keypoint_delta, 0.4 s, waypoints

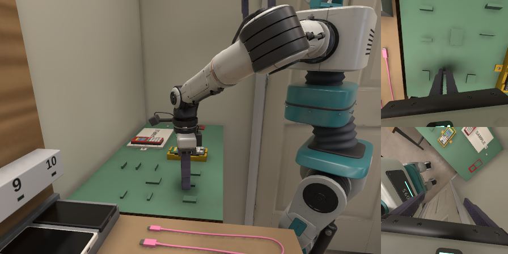R 263 -116 1026, 10 99 6, -47 -1 88, 128. L -14 374 625, 0 100 0, -10 0 100, 9. Base. Camera 388, 0 30 95, 100 0 0

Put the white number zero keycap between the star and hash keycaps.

R500500500 L501483503500500495500500504 B500500500
